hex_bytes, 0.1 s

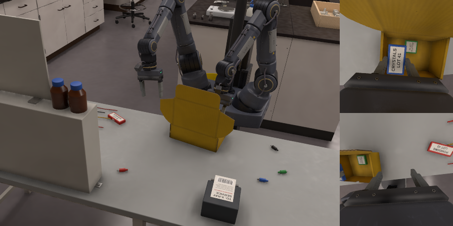R -43 732 1333, 13 97 -21, -90 21 39, 80. L 242 776 1222, -14 95 -27, -90 0 43, 49. Base. Camera 893, 3 53 85, 100 -5 0

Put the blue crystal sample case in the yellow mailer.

8008008008008008004537B37ED8EF800800800941800800800
